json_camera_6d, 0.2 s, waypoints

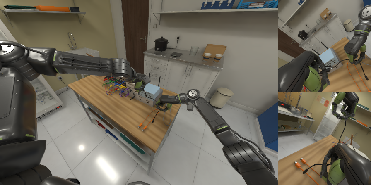R 130 113 619, -42 72 55, -85 -52 3, 0, tips 17 36 107, 20 49 108, 6 46 63, -10 43 55, -22 42 50. L 16 -16 544, 8 68 73, -54 64 -55, 0, tips 17 -36 106, 19 -54 108, 7 -45 62, -10 -42 56, -22 -42 51. Base. Head 16 39. Camera 628, 0 -77 -63
{"right": {"position": [0.130, 0.113, 0.619], "rotation": [-0.303, 0.458, -0.836, -0.855, -0.519, 0.026], "gripper": 0.000, "thumb": [0.017, 0.036, 0.107], "index": [0.020, 0.049, 0.108], "middle": [0.006, 0.046, 0.063], "ring": [-0.010, 0.043, 0.055], "little": [-0.022, 0.042, 0.050]}, "left": {"position": [0.016, -0.016, 0.544], "rotation": [0.838, 0.350, -0.418, -0.540, 0.641, -0.545], "gripper": 0.000, "thumb": [0.017, -0.036, 0.106], "index": [0.019, -0.054, 0.108], "middle": [0.007, -0.045, 0.062], "ring": [-0.010, -0.042, 0.056], "little": [-0.022, -0.042, 0.051]}, "base": [0.000, 0.000, 0.000], "head": [0.273, 0.681]}

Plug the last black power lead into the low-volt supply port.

{"right": {"position": [0.130, 0.112, 0.620], "rotation": [-0.310, 0.460, -0.832, -0.848, -0.529, 0.023], "gripper": 0.001, "thumb": [0.018, 0.047, 0.101], "index": [0.022, 0.038, 0.100], "middle": [0.006, 0.046, 0.063], "ring": [-0.010, 0.044, 0.055], "little": [-0.022, 0.042, 0.051]}, "left": {"position": [0.014, -0.018, 0.546], "rotation": [0.945, 0.181, -0.273, -0.318, 0.708, -0.630], "gripper": 0.000, "thumb": [0.020, -0.056, 0.093], "index": [0.023, -0.035, 0.094], "middle": [0.007, -0.045, 0.062], "ring": [-0.010, -0.042, 0.056], "little": [-0.021, -0.042, 0.051]}, "base": [0.000, 0.000, 0.000], "head": [0.273, 0.682]}
